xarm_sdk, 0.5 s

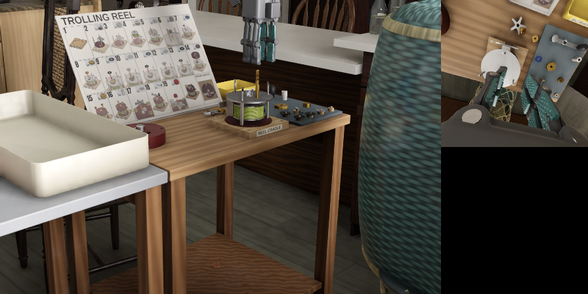R 593 -137 176, 0 1 -100, -9 -100 -1, 40. Camera -363 1101 473, 62 -71 -33, -75 -66 1
arm.set_servo_cartesian([592.5, -137.0, 175.9, -179.7, -0.2, -5.2])
arm.set_gripper_position(306)

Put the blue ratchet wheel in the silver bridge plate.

arm.set_servo_cartesian([631.3, -210.6, 84.2, -179.9, -0.2, -5.2])
